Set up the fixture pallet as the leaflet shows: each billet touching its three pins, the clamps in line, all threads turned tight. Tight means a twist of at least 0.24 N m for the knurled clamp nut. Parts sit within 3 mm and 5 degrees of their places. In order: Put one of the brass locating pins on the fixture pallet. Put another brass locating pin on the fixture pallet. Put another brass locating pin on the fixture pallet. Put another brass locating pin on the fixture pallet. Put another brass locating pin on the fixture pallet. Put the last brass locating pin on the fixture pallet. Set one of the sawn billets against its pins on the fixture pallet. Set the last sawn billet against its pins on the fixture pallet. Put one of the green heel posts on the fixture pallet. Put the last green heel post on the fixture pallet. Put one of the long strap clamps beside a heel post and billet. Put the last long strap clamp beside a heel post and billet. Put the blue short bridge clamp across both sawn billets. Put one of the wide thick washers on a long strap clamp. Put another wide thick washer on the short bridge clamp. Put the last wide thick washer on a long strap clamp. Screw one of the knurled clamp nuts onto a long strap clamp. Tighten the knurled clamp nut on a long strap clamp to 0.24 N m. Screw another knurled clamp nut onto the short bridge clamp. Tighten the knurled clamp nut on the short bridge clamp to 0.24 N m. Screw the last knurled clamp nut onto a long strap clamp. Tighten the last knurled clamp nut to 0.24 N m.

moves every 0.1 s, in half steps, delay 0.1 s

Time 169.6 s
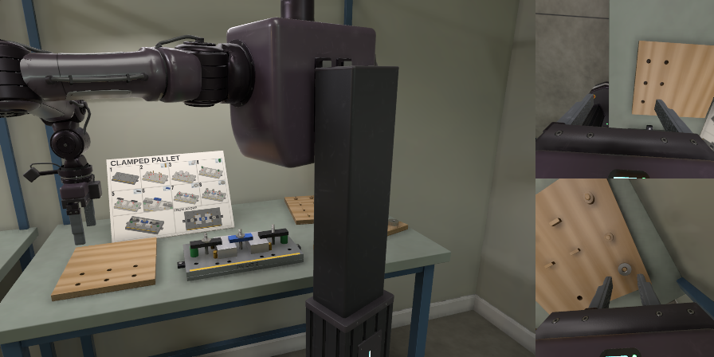C516 R567617623500600500524500597040e581509558 L393589443500600500475500597102e411501374

hold
R500522500
R496546501
R495550497
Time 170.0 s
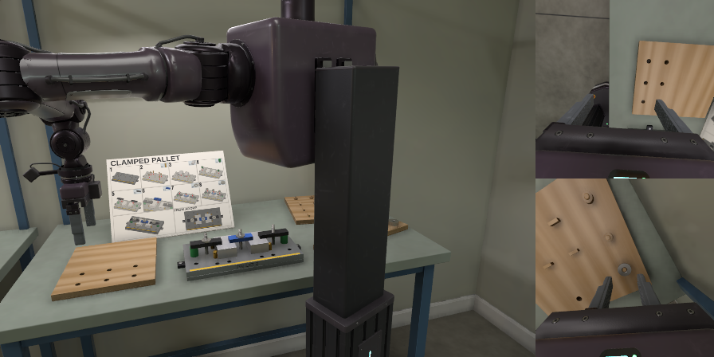C516 R567621623500600500524500597040e578513558 L394589442500600500475500597102e411501374

R498540498
R500524498500500500500
R501506496
hold
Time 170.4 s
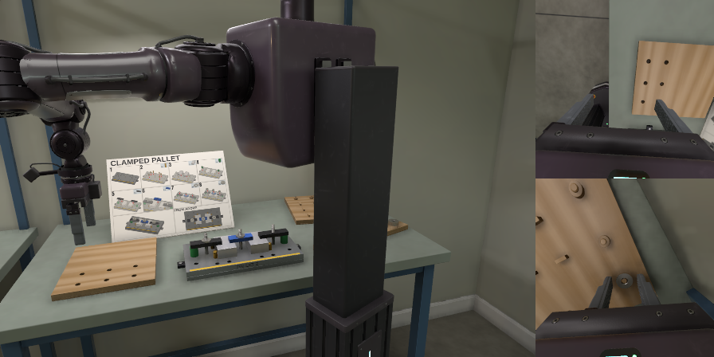C516 R566628623500600500524500597040e573518558 L393589443500600500475500597102e411501374

R502496498500502500460
hold
hold
hold
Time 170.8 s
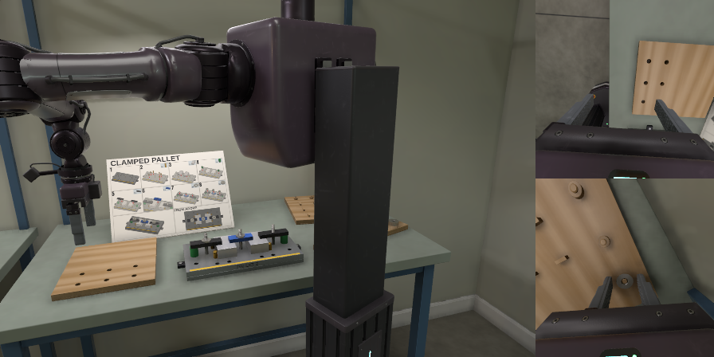C516 R566628623500600500525500597040e573518558 L393589442500600500475500597102e411501374

hold
hold
hold
hold
R502486498
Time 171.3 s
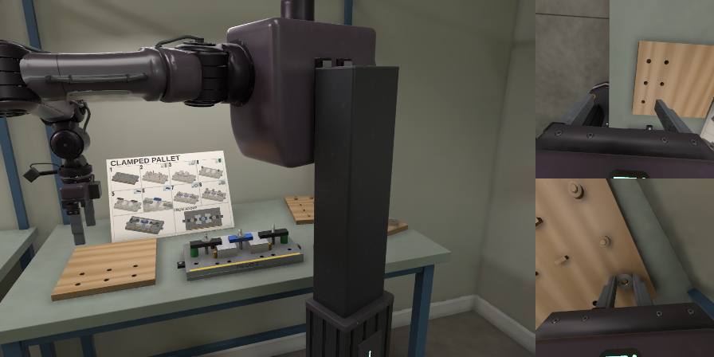C516 R566628623500600500525500597027e573518558 L393589442500600500475500597102e411501374

R501474494500498500500
R497458484500496500500
R487452468500494500500
R472462441500490500500
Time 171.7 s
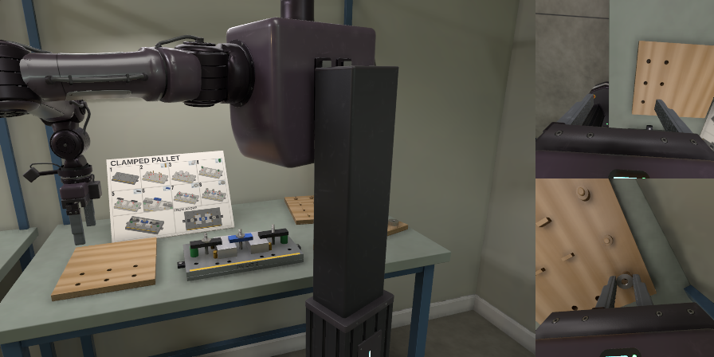C516 R565622621500600500523500597027e581510558 L393589443500600500475500597102e411501374

R459476417500488500500
R454482406500490500500
R450486403498490500500
R449488401498488500500
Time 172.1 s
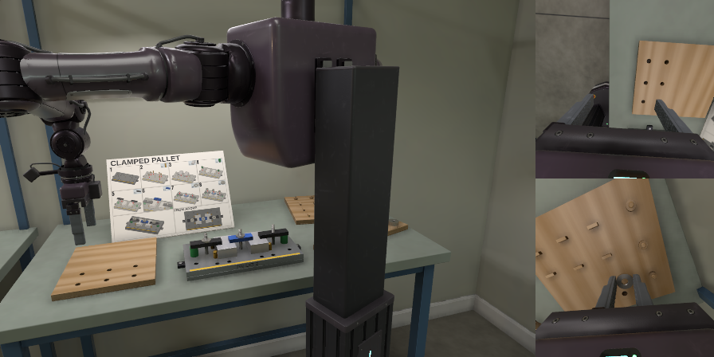C516 R556617604500600501515499599027e594505553 L394589442500600500475500597102e411501374

R450486403498488500500
R452486402500488500500
R454488402500490500500
R454488402498490500500
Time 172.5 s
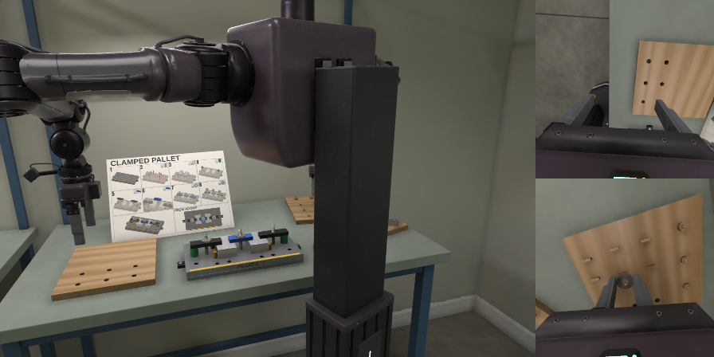C516 R545614582500600501506499600027e599504551 L393589442500600500475500597102e411501374

R452488402498488500500e491498506
R452488404498488500500e480494513
R452486404500488500500
R452486404500490500500
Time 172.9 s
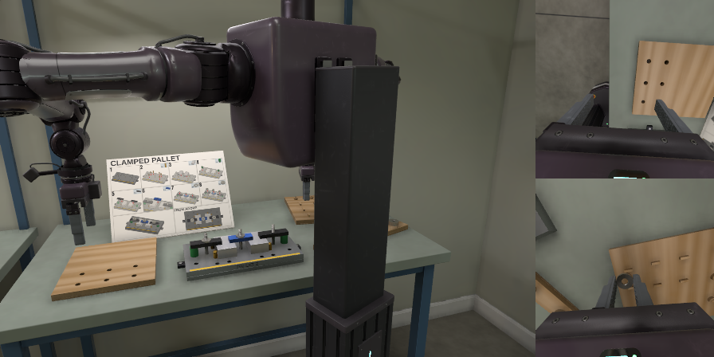C516 R534611561500600500497500600027e596504552 L393590442500600500475500597102e411502374

R454488404498490500500
R452488404498488500500
R452486402500488500500
R454486404500490500500
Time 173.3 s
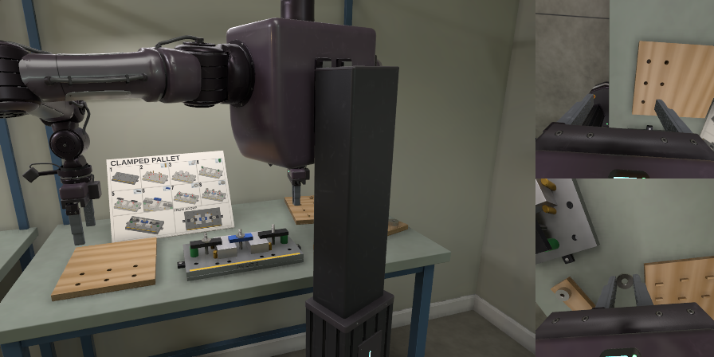C516 R523609540500600500489500599027e585506557 L393589442500600500475500597102e411501374

R454488404500490500500e409512522
R452488404500488500500e393512518
R454488406498488500500e389514506
R458490411498490500500e391514498
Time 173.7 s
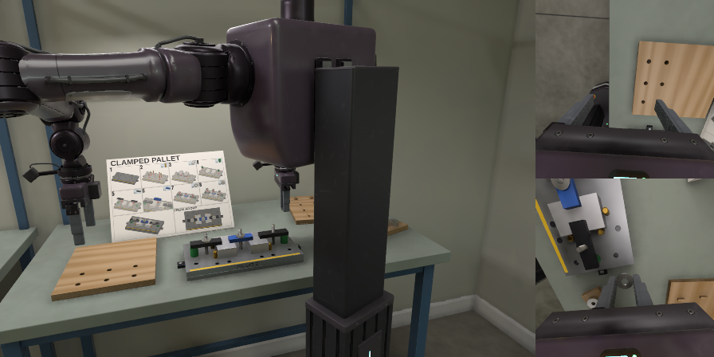C516 R512606519500600500480500598027e562509561 L393589442500600500475500597102e411501374

R462498420500490500500e392510491
R476516446500492500500e415502488
R490528474500494502500e457506491
R498520492498496502500e489506496
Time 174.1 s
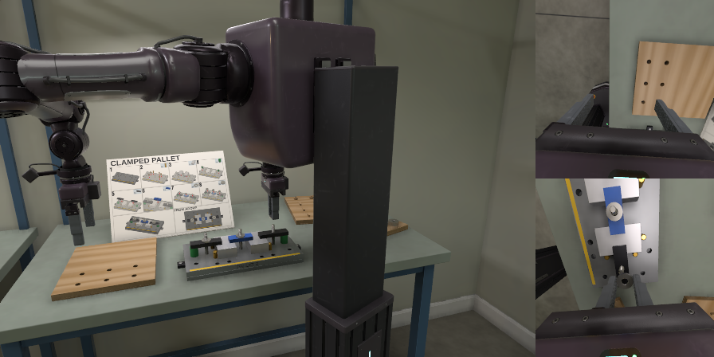C516 R505608505501600500474500597027e544510559 L393590442500600500475500597102e411501374

hold
hold
hold
R504500499
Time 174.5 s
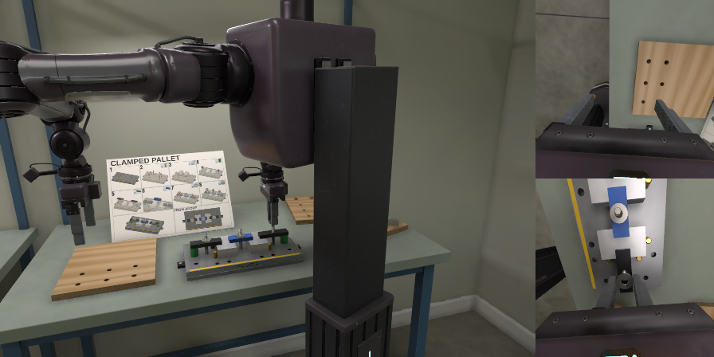C516 R505609504500600500473500596027e545511559 L393589442500600500475500597102e411501374

R504502499
R506502501
R506502501
R506508499
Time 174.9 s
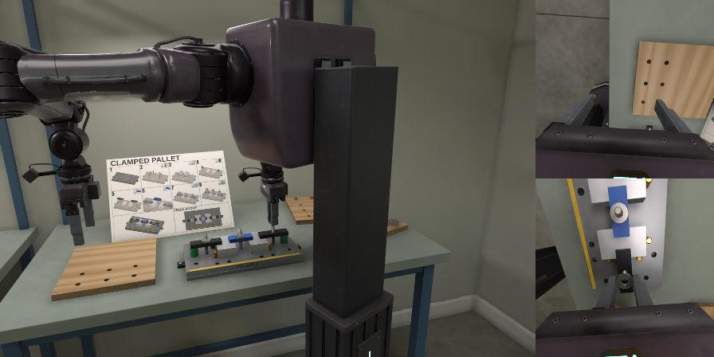C516 R505610504500600500473500596027e545511559 L393590442500600500475500597102e411501374

R504514499
R502520500
R502524500502500500500
R504530501
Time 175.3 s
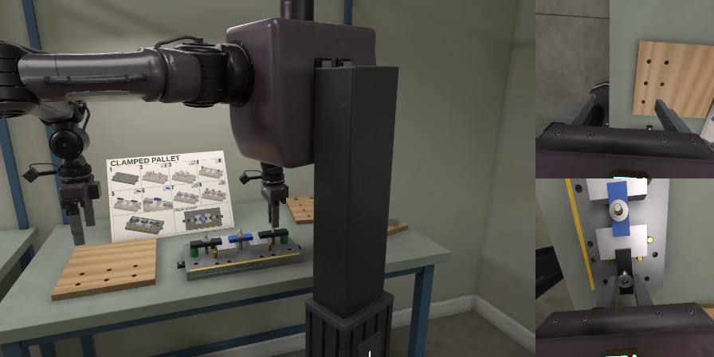C516 R505613504500600500473500596027e545513558 L393589442500600500475500597102e411501374

R506532501
R506524501
hold
hold
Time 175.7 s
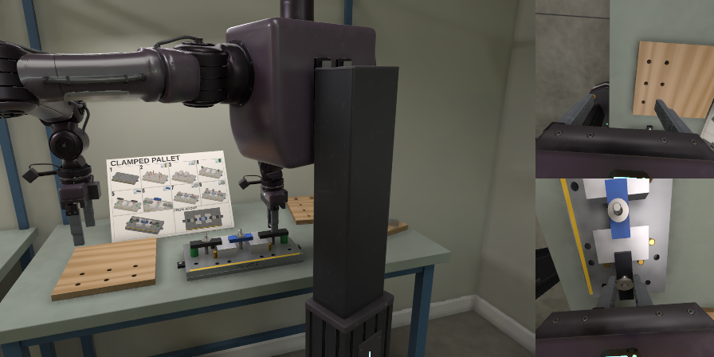C516 R505616504500600500473500596026e544515558 L393590442500600500475500597102e410501374

hold
R506488501
R506472501
R506460501
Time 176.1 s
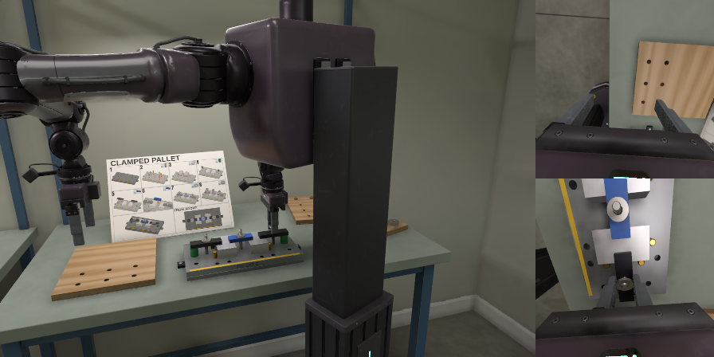C516 R505616504500600500473500596026e544514558 L393590442500600500475500597102e411502374

R506460501
R504478499
hold
hold
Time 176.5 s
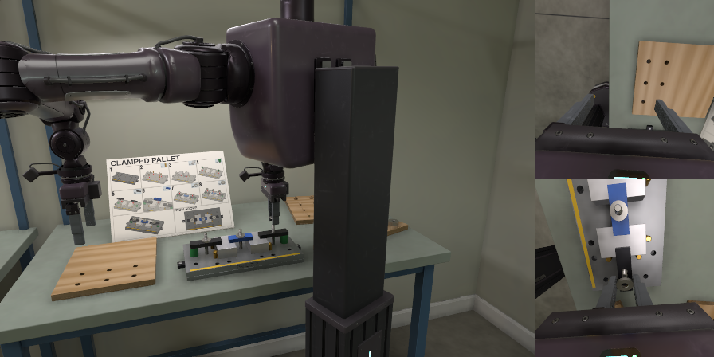C516 R505609504500600501473500596026e545511559 L393589442500600500475500597102e411501374

hold
hold
hold
hold
R506500501
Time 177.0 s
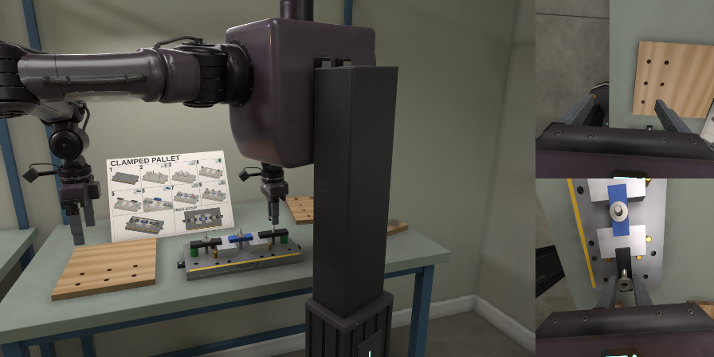C516 R505609504500600501473500596026e545511559 L393589442500600500475500597102e411501374

hold
hold
R502500500
hold
R500500498
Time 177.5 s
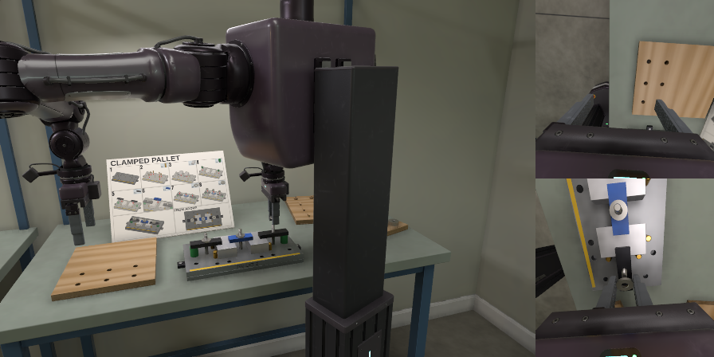C516 R505609504500600501473500596026e545511559 L393589442500600500475500597102e411501374

R497500497
R495500497
R493502497
R495506497
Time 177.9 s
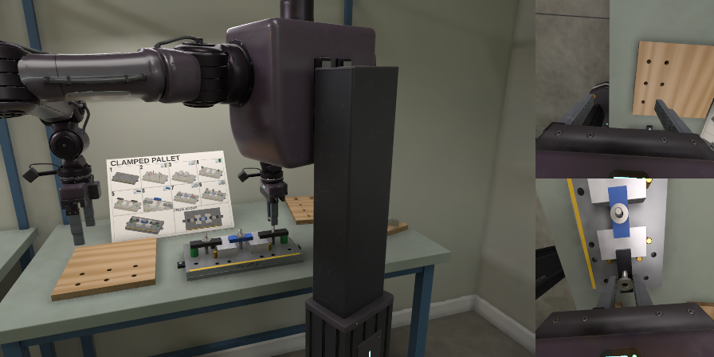C516 R504610504500600501473500596026e543512558 L393589442500600500475500597102e411501374

R500510498
R502516500
R502522502
R504526499
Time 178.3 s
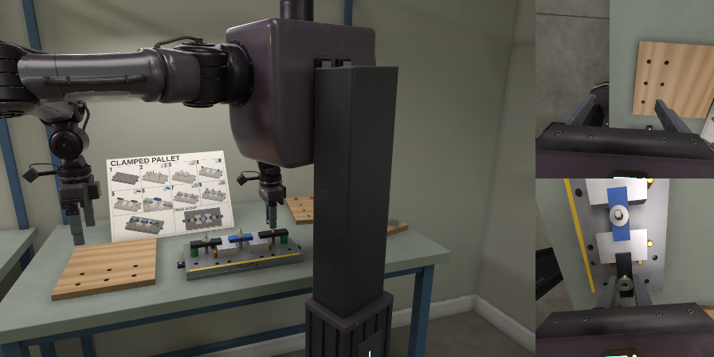C516 R503613504500600500473500596026e543514558 L393589442500600500475500597102e411501374

R504528501
R506524501
R506516501
hold
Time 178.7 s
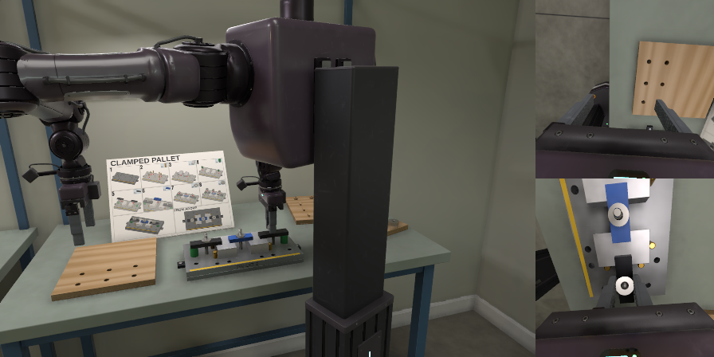C516 R503616504500600501472500596026e543515558 L393589442500600500475500597102e410501374

hold
R504494501
R504478501
R504464499
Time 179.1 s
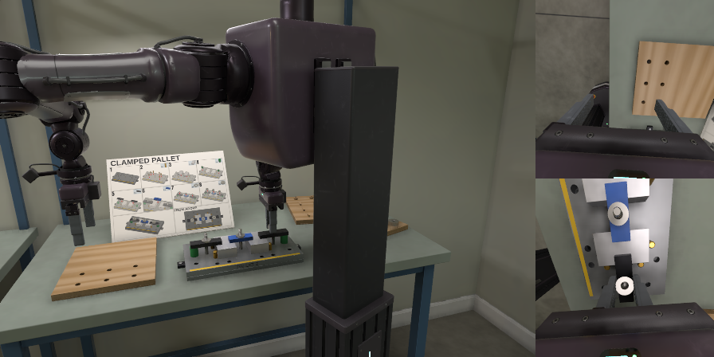C516 R503614504500600500473500596026e543514558 L393590442500600500475500597102e410502374

R503464497
R503478497
R502492500
hold
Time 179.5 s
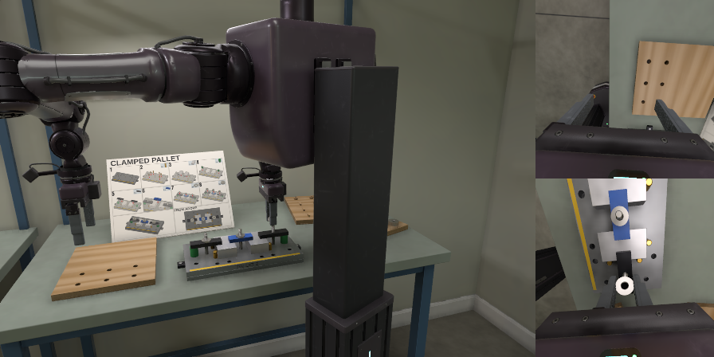C516 R504609504500600500473500596026e543512558 L393589442500600500475500597102e411501374

hold
hold
R504502501
R504504501
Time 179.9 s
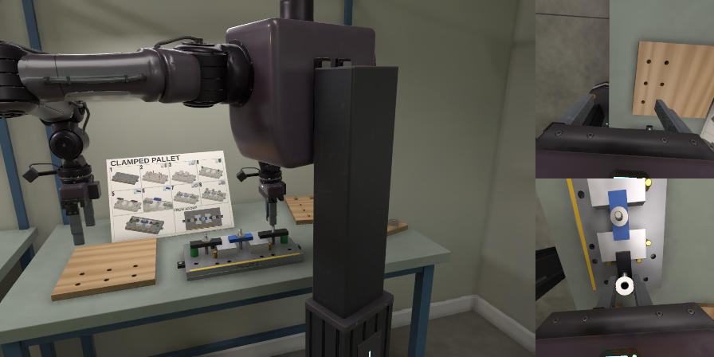C516 R504610504500600500473500596026e543512558 L393589442500600500475500597102e411501374

R504508499
R502514500
R502522500
R502526500
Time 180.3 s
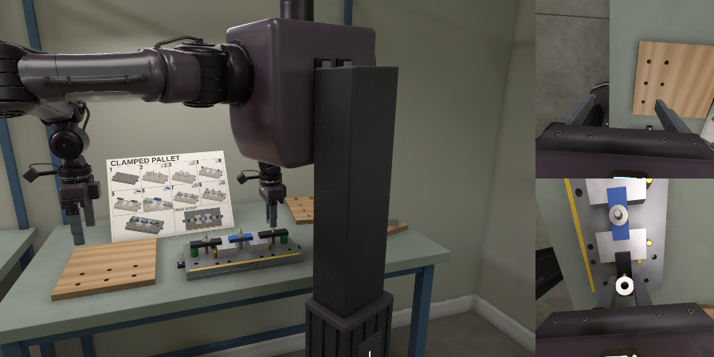C516 R504613504500600501473500596026e543514558 L393589442500600500475500597102e411501374

R504524499
R504520499
R504512499
hold
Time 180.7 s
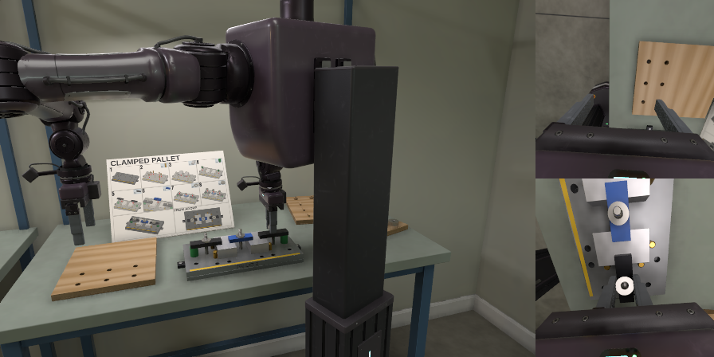C516 R504616504500600501472499596026e543516558 L393589442500600500475500597102e411501374

R504510501
hold
R504508501
R504500501
R504490499499500504500
R502486500495500515500
